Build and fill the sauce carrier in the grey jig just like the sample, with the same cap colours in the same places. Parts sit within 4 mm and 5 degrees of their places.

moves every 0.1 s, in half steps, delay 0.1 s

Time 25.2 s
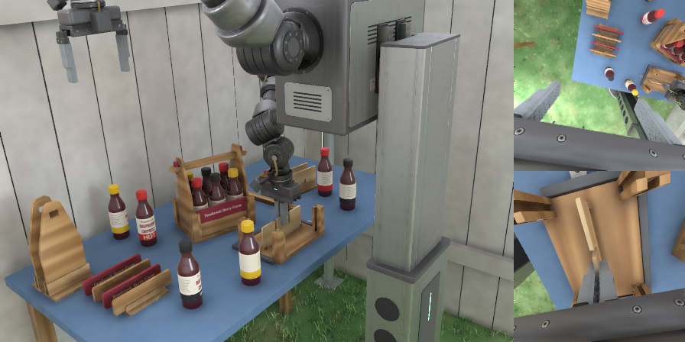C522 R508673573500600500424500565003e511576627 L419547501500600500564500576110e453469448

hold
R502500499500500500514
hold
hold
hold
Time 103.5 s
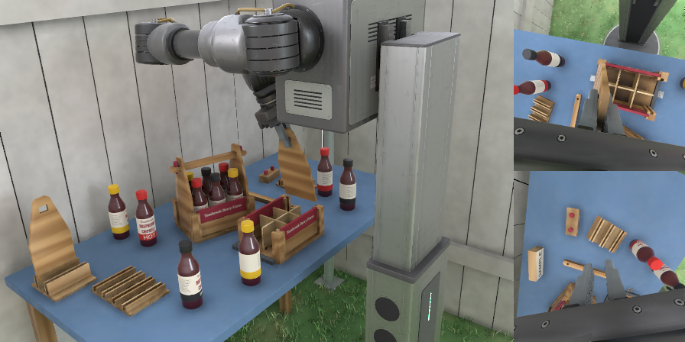C522 R519620675500600500599500488017e573523683 L517617582536593502437526427008e437541557

L500514500
L502512499
L497508495
L497502495497500502500
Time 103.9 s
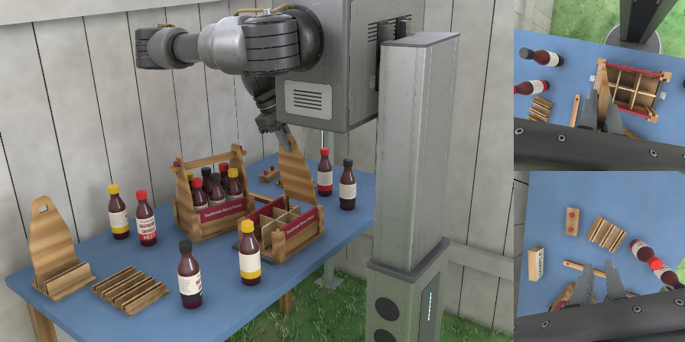C522 R519620675500600500599500488017e573523683 L517620582536593503437526427008e437543557

L510500510486500512500
L526498530477500519500
L539500544473500524500
L539504544475500523500
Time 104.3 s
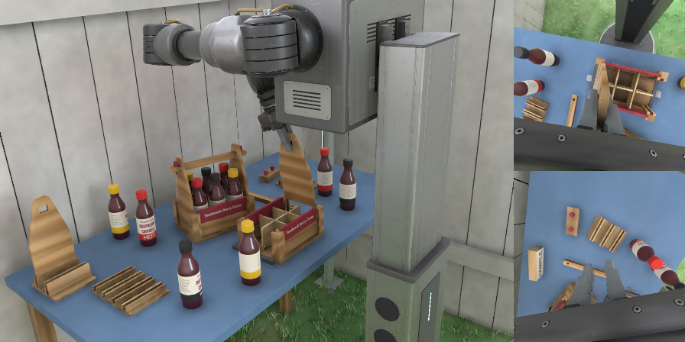C522 R518620675500600500599500488017e573523683 L519620585528596493435514425008e449538568

L525512529484500516500
L511524512
L500542500
L497554500505500497500
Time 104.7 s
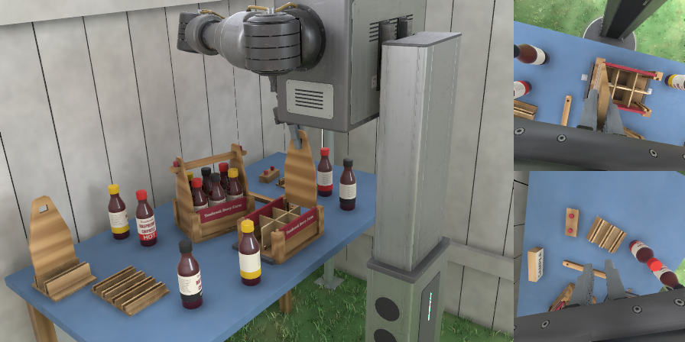C522 R519620675500600500599500488017e573523683 L524624590518597483435499424008e460539574

L498560501
L502558503
L502546503
L501532502
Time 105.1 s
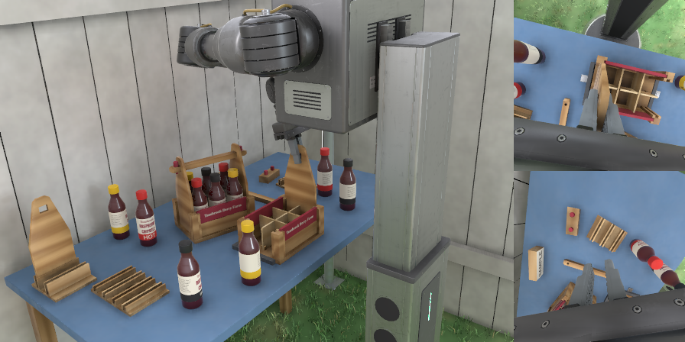C522 R519620675500600500599500488017e573523683 L524634590520597484435501424008e460546574

L500516500
hold
hold
hold
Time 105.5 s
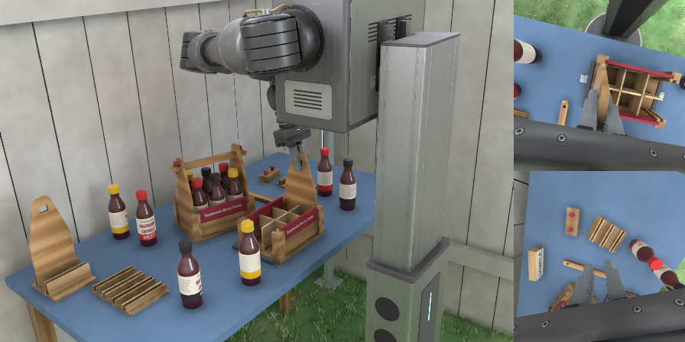C522 R519620675500600500599500488017e573523683 L524638590520597484435501424008e461549574

hold
L501502502500500500516
L500502500
hold
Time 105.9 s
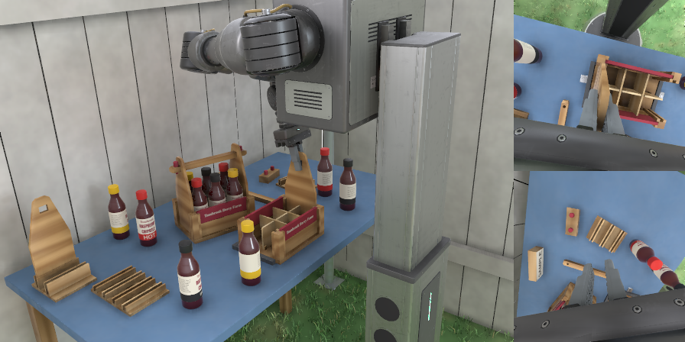C522 R519620675500600500599500488017e573523683 L524638590519597483435500424008e461549574

hold
hold
hold
hold
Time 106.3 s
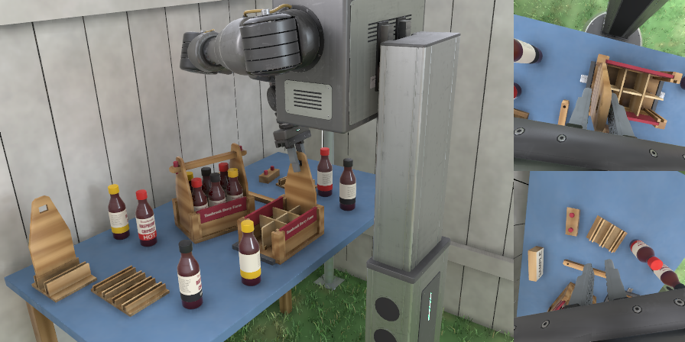C522 R519620675500600500599500488017e573523683 L524639590520597484435501424024e461549574

hold
hold
L500484500e500480503
L500464500
L500442500
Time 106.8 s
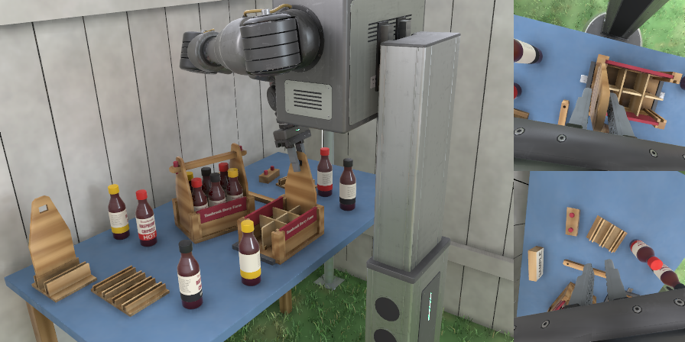C522 R519620675500600500599500488017e573523683 L524637590520597484435501424024e461546574

L500430497
L498426497
L493434497500502500504
L469448490500508500500
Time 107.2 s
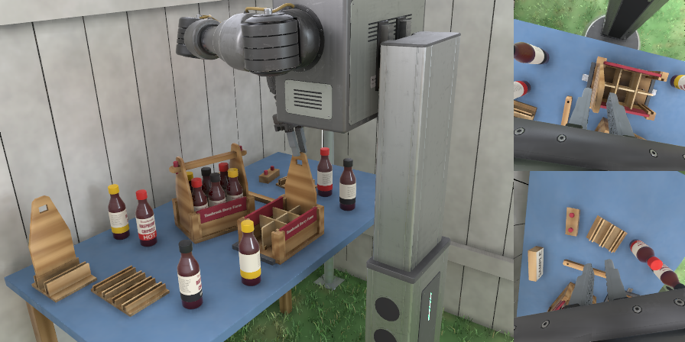C522 R519620675500600500599500488017e573523683 L524623590520597484435501424024e459536574

L443466479499516498500
L412482469499524498500
L389494461498528501500e434454452
L377500458498532501500e435446446
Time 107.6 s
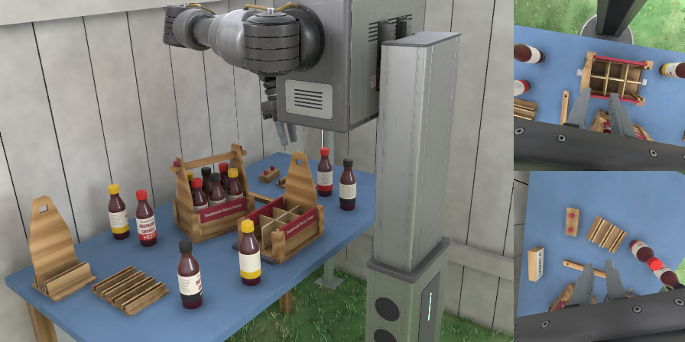C522 R519620675500600500599500488017e573523683 L511617586518597482426501433028e447529566

L378500457500532500500e438456441
L380498455500532500500
L377500455498532501500
L377500458498534501500
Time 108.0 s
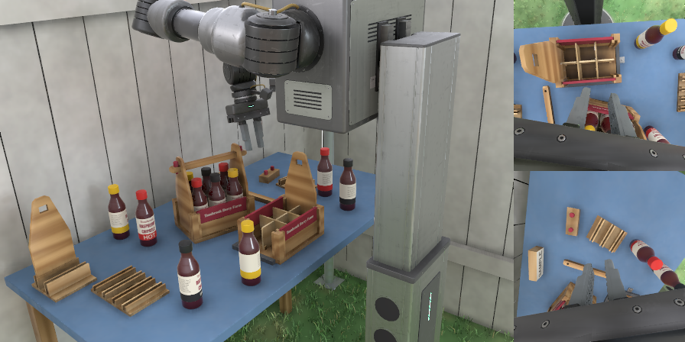C522 R519620675500600500599500488017e573523683 L486617577513597478413501451028e434522553

L377500458500534500500
L377500458500532500500
L377500458500532500500
L377500458498532501500e467478440
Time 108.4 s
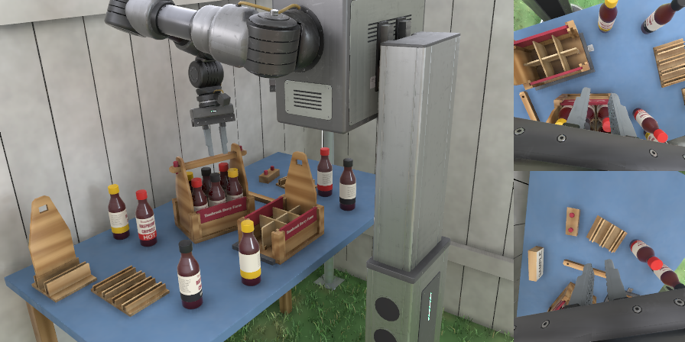C522 R519620675500600500599500488017e573523683 L461617568508597476404501472028e425518539

L377500458500534503500e472478444
L377500458501534502500e475482444
L378500459500532500500e474490440
L377500458500532500500e478496445
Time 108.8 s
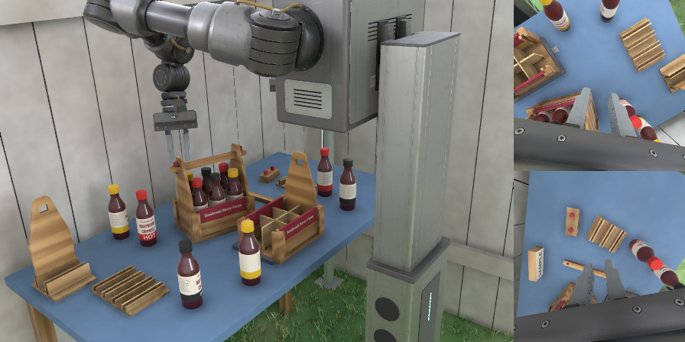C522 R519620675500600500599500488017e573523683 L436617559502597475400501495028e419514527

L379500458500534503500
L378498459500534503500
L378500459500532500500
L376500461500532500500
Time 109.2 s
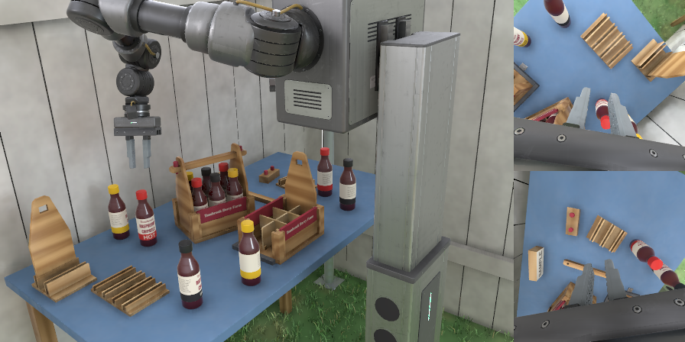C522 R519620675500600500599500488017e573523683 L411617551496597475402501518028e416514518

L379500461501534502500e485518462
L379500461501534502500e485524462
L378500459501534502500e485534469
L376500461500534503500e490528480
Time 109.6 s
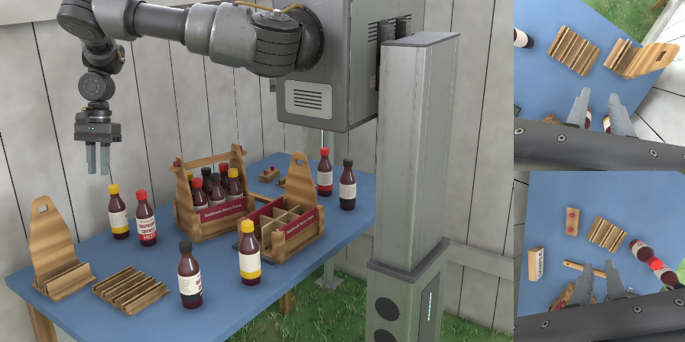C522 R519620675500600500599500488017e573523683 L386617542491597477408501540028e413518511

L380500463500532503500e492536489
L396504468501528502500
L414508473500524500500
L442512485500516503500
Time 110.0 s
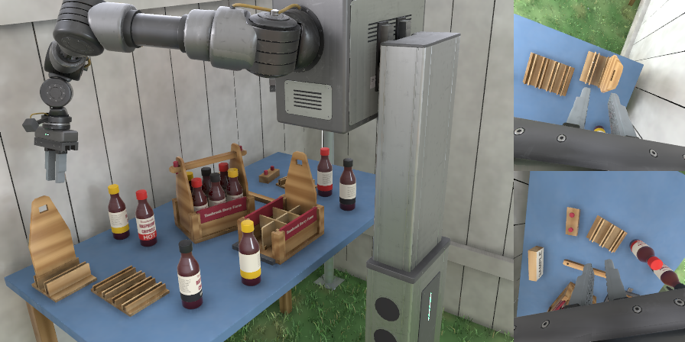C522 R519620675500600500599500488017e573523683 L363617534486597479419500558028e412524510

L468516493500510503500
L487512499
hold
hold
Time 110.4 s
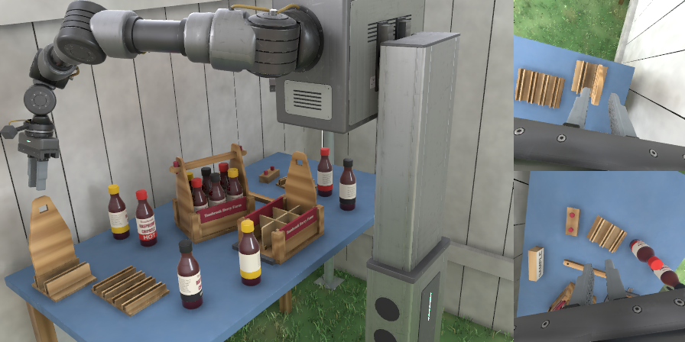C522 R519620675500600500599500488017e573523683 L357620533484597480422500563028e412527512

hold
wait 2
L501500502
hold
hold
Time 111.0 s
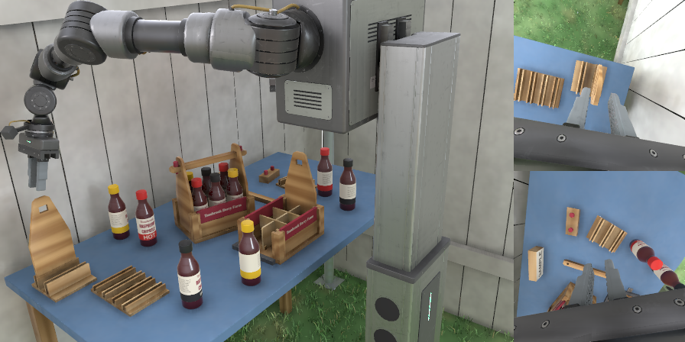C522 R519620675500600500599500488017e573523683 L357620533483597480422500563028e412527512

hold
L500518500
L500534500500500497500
L499548498
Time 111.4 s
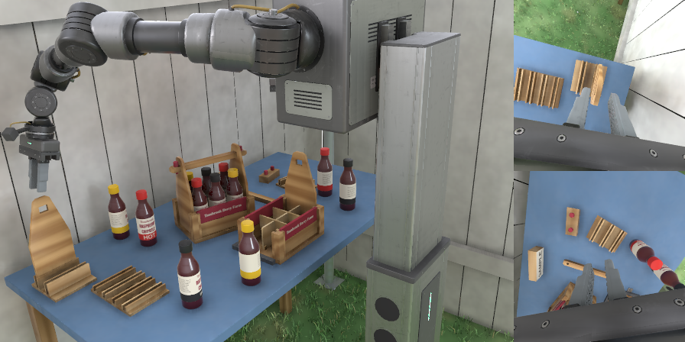C522 R519620675500600500599500488017e573523683 L357623533484597480422500563028e412530513

L499554498
L500558500
L501556502
L501548502
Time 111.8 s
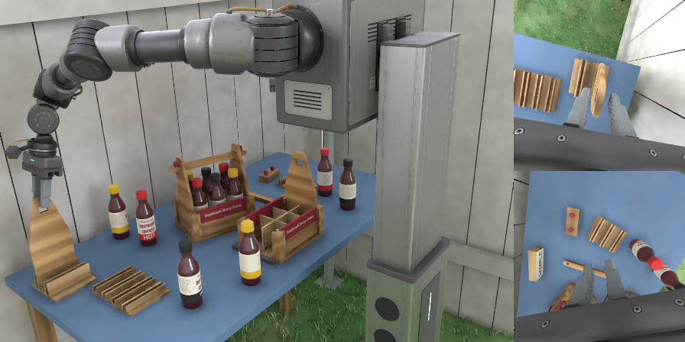C522 R519620675500600500599500488017e573523683 L357634533485597480422501563028e413538516

L500538500
L500520500
L500506500
hold
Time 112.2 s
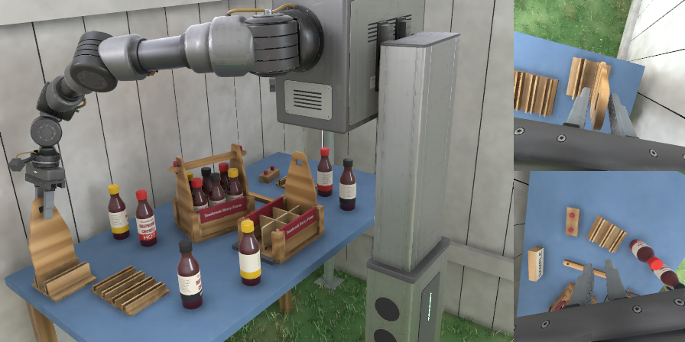C522 R519620675500600500599500488017e573523683 L357639533485597480422501563028e414542517

L502498499501500502472
L500500500
L500500500500500500500
hold
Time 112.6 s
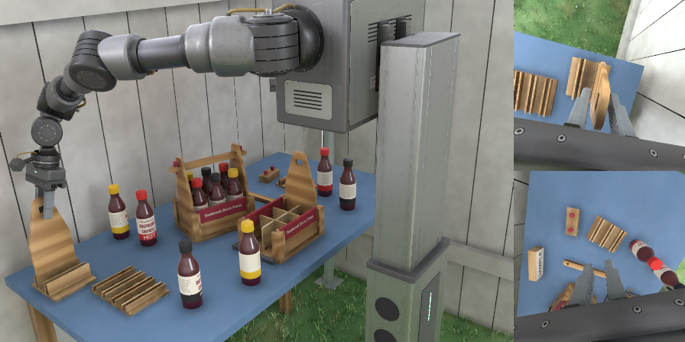C522 R519620675500600500599500488017e573523683 L357639533484597480422500563012e413542516

hold
hold
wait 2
L502484499
L500468500
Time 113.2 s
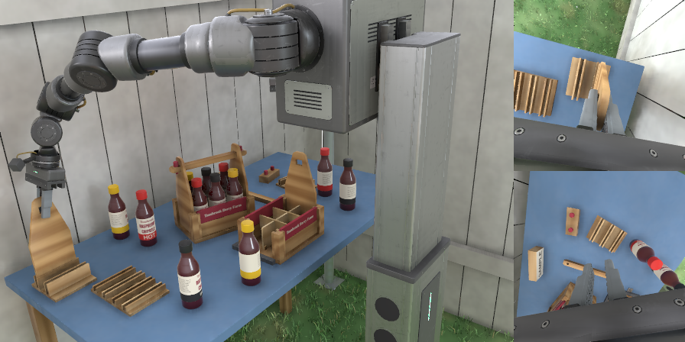C522 R519620675500600500599500488017e573523683 L357639533484597480422500563008e413541516

L500456500
L502458499
L502460499
L503462500
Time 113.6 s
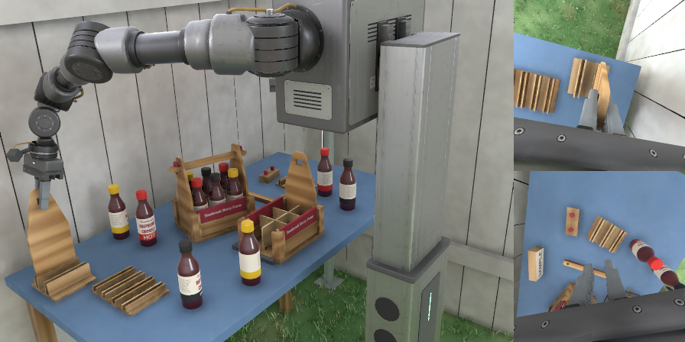C522 R519620675500600500599500488017e573523683 L357631533484597480422500563008e413535514

L506462501500498500500
L517466503500494500500
L547472511501484502500
L580478516502474503500
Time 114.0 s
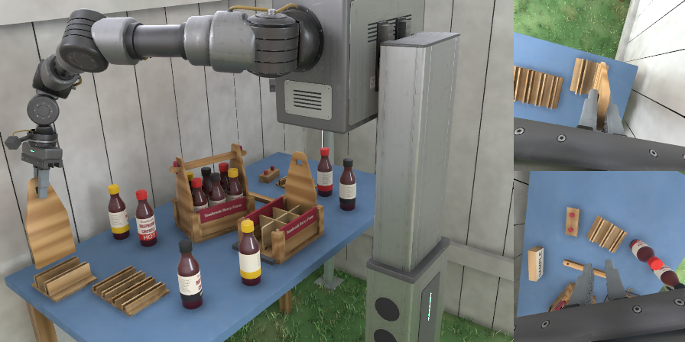C522 R519620675500600500599500488017e573523683 L359625533485597480421500561008e412529511

L609482523503466505500
L625486524503462505500
L632490526503460505500
L633490528502460503500e503484508
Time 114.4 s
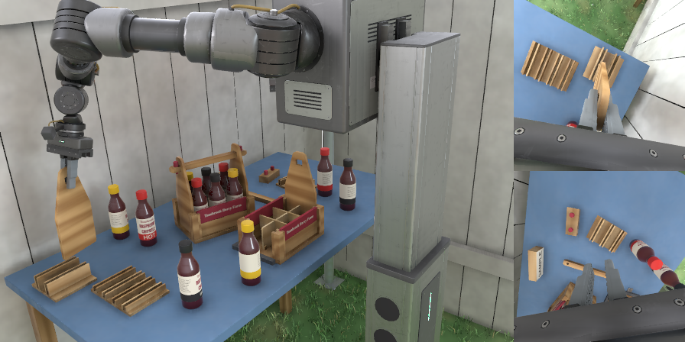C522 R519620675500600500599500488017e573523683 L381621538485597479409495540008e411524504

L633490528501458504500e510470535
L636490529501458504500e514470547
L636492529502458506500e518470556
L635492527499458506500e522478568
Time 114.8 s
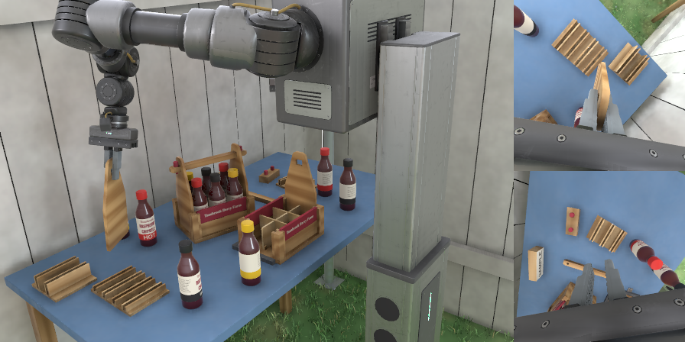C522 R519620675500600500599500488017e573523683 L408619544487596476401490513008e414518512

L635490527499458506500e526478575
L637492527499458506500e533478584
L635492527499458506500e540484587
L635490527498458504500
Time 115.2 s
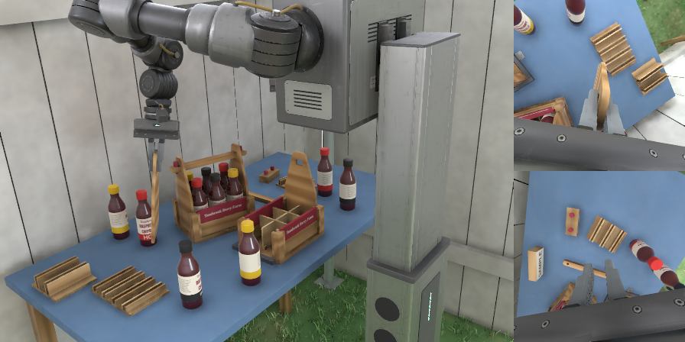C522 R519620675500600500599500488017e573523683 L435618550490596473402485485008e420514528

L635490527496458505500
L635490527496458505500e560490595
L636492526496458505500e567488595
L636490526496460505500e570498588
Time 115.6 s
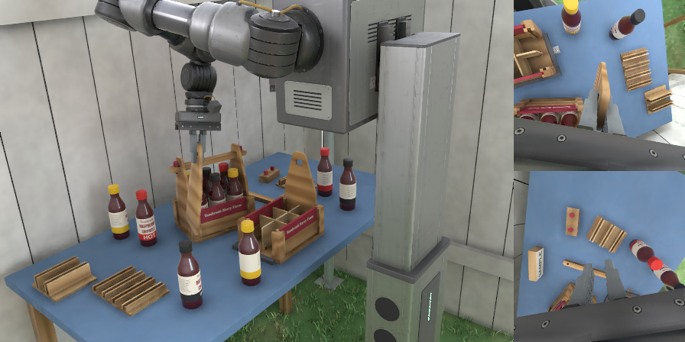C522 R519620675500600500599500488017e573523683 L461616555494595469412481458008e431513546

L637490527495458503500e570512581
L633490528495460503500
L619494523497464502500
L600500520497470502500
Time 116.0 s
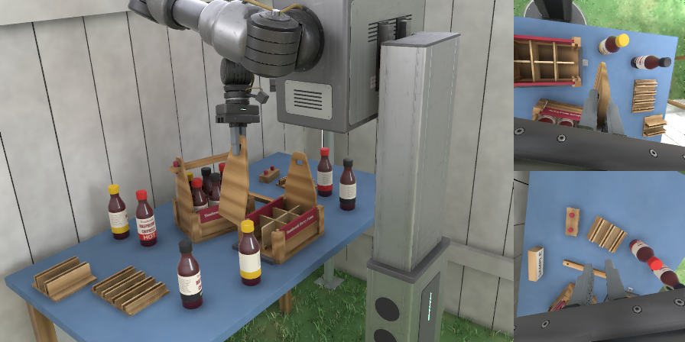C522 R519620675500600500599500488017e573523683 L488614561500594466427476436008e444516561

L567508511497478502500
L539514507498486501500
L515512504
hold
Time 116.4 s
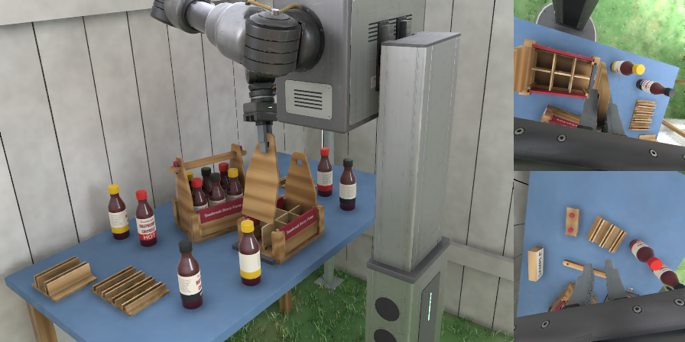C522 R519620675500600500599500488017e573523683 L501615564503593464437474427008e450520567

L499500498
hold
hold
hold
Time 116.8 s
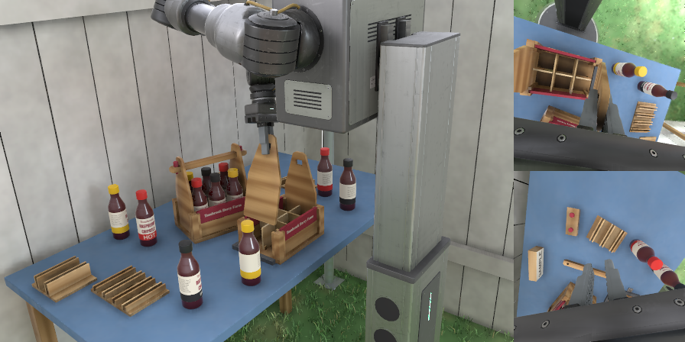C522 R519620675500600500599500488017e573523683 L501616564503593465437474426008e450520567

hold
L499500498
hold
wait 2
L500506500
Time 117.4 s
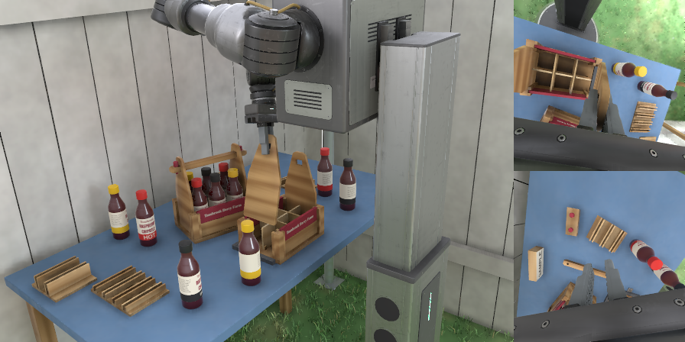C522 R519620675500600500599500488017e573523683 L501616563503593465437474426008e449520567

L499514498
L499516498
L499514498
L500514500
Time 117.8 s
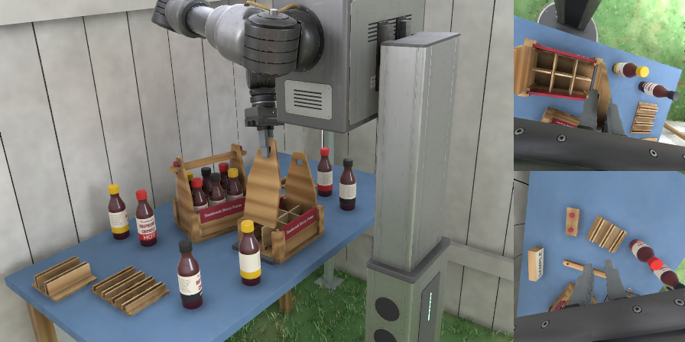C522 R519620675500600500599500488017e573523683 L500619563503593464437474427008e449522567

L503514500
L505508504
L503502505503500498500
L489500488514500488500
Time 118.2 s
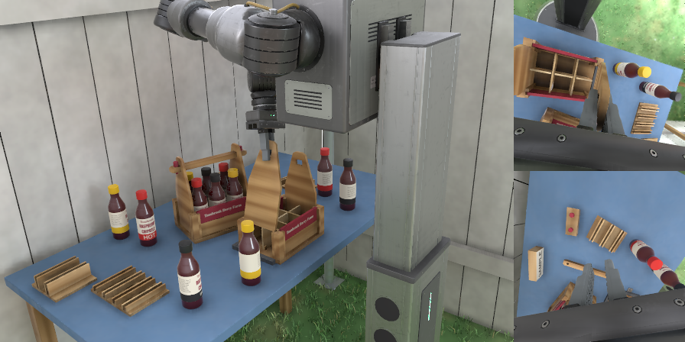C522 R519620675500600500599500488017e573523683 L501620564503593465437474426008e450524568

L472496468522500479500
L463498455529500475500
L463504455525500477500
L475514469517500486500e440516432
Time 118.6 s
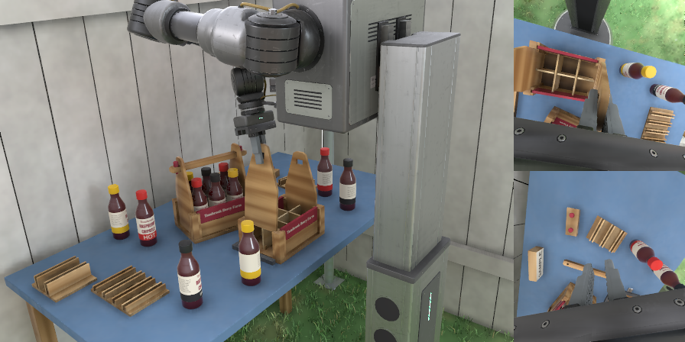C522 R519620675500600500599500488017e573523683 L495620556517597481435497424008e432526551

L488524486e479520473
L499540498497500502500
L501554502
L500562500
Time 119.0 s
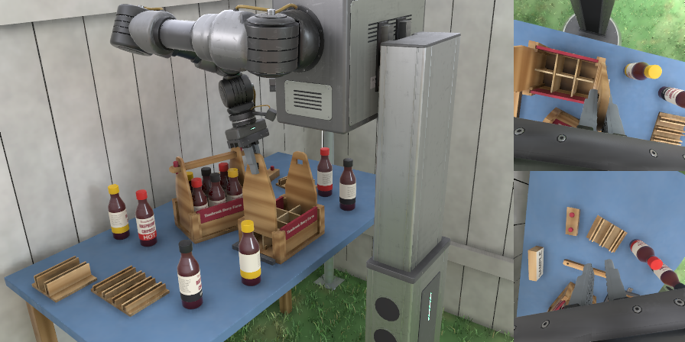C522 R519620675500600500599500488017e573523683 L494628555520597484435500424008e429533548

L498560497
L497546495
L498530497
L499514498
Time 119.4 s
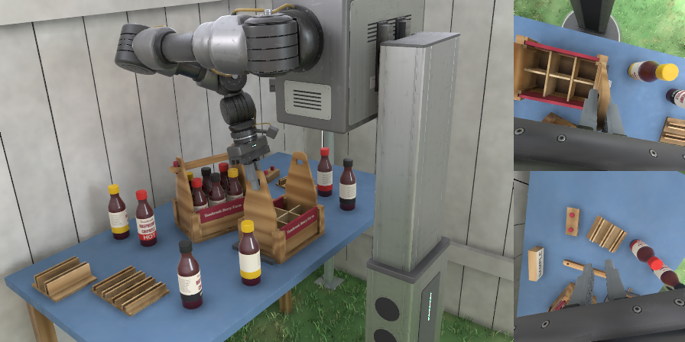C522 R519620675500600500599500488017e573523683 L493638555520597484435501424008e429542548

hold
hold
hold
hold
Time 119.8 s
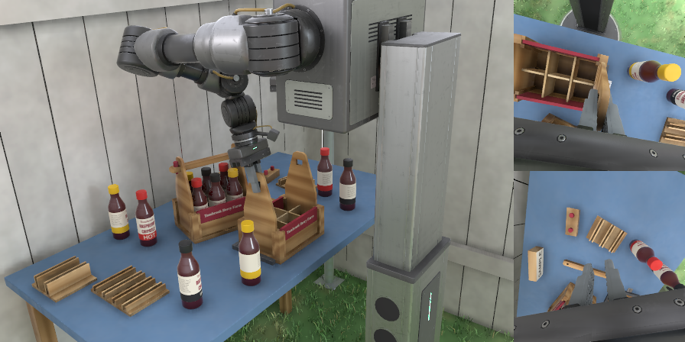C522 R519620675500600500599500488017e573523683 L494638555519597483435500424008e429543548

L499502498500500500516
hold
L499502498
hold
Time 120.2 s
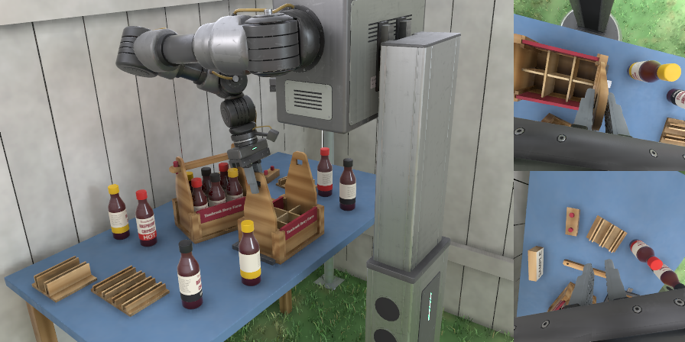C522 R519620675500600500599500488017e573523683 L493639555519597484435500424024e429543548

hold
hold
hold
hold
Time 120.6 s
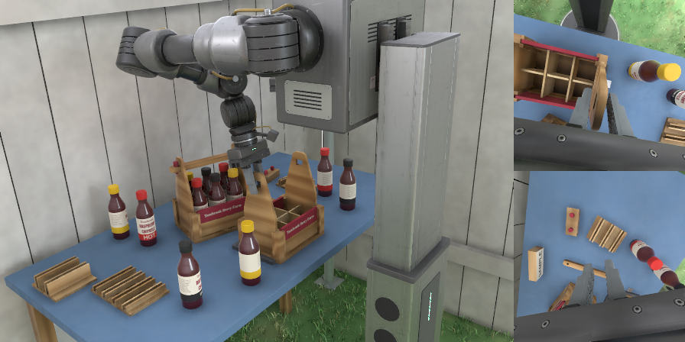C522 R519620675500600500599500488017e573523683 L493639555519597483435500424024e429543548

L500482500
L500462500
L500440500
L500430497
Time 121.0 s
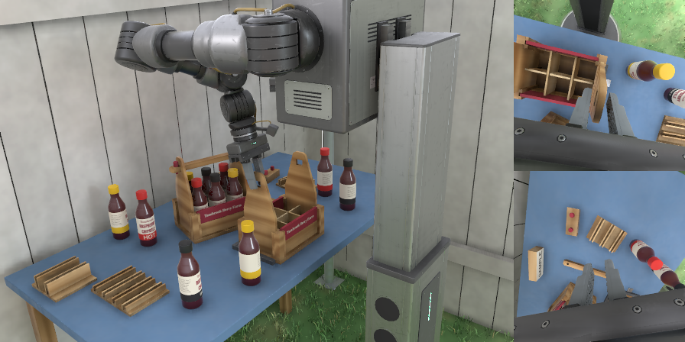C522 R519620675500600500599500488017e573523683 L493632555519597484435500424024e429537548

L498426501e499426496
L491432504500494500528
L463450514500476500500
L432472522499458498500
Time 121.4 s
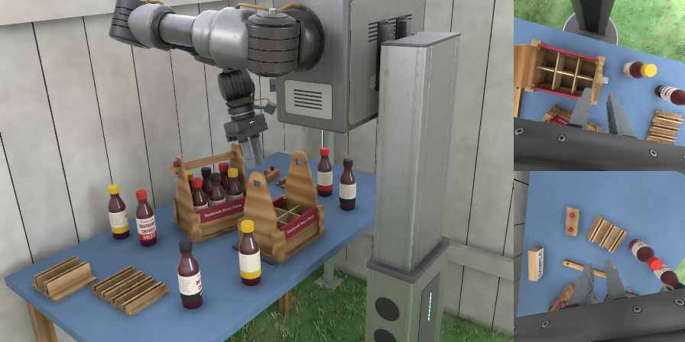C522 R519620675500600500599500488017e573523683 L491619556520597485440500420031e427524544

L400492532499442498500
L381504540500430500500
L375508542500426500500e457502405
L375508545500424500500
